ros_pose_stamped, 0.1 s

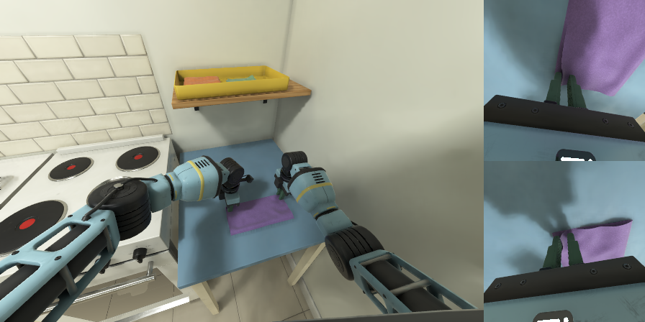R 597 -200 820, 3 8 -100, -97 -24 -5, 13. L 547 29 819, -2 7 -100, -97 -23 1, 13. Base. Head -3 40. Camera 149 -4 1407, 76 -4 -64, -5 -100 0
right_pose: {position: {x: 0.5969, y: -0.1997, z: 0.8195}, orientation: {x: -0.787, y: 0.616, z: 0.016, w: 0.042}}
right_gripper: {position: 0.0127}
left_pose: {position: {x: 0.5474, y: 0.0286, z: 0.8186}, orientation: {x: -0.784, y: 0.620, z: 0.031, w: 0.020}}
left_gripper: {position: 0.0127}
base: {forward: 0.0000, left: 0.0000, turn_left: 0.000}
head: {pan: -0.048, tilt: 0.700}

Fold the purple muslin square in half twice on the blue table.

right_pose: {position: {x: 0.6010, y: -0.1986, z: 0.8195}, orientation: {x: -0.787, y: 0.616, z: 0.013, w: 0.038}}
right_gripper: {position: 0.0207}
left_pose: {position: {x: 0.5515, y: 0.0293, z: 0.8186}, orientation: {x: -0.781, y: 0.624, z: 0.031, w: 0.021}}
left_gripper: {position: 0.0207}
